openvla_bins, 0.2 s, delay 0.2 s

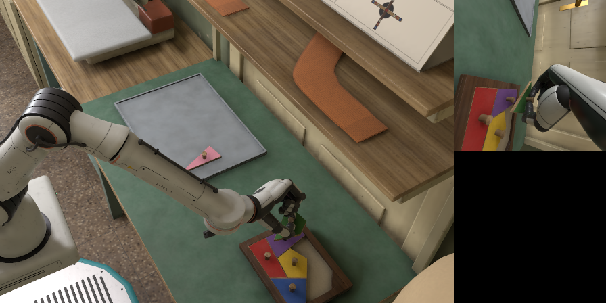R 181 189 1329, 71 56 44, 16 -73 67, 2, tips 24 48 155, 26 81 157, 9 61 102, -14 58 90, -30 56 81. Camera 1980, 0 -68 -73

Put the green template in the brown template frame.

144 152 109 128 115 117 0 128 128 128 128 128 128 128 128 128 128 128 128 128 128 128
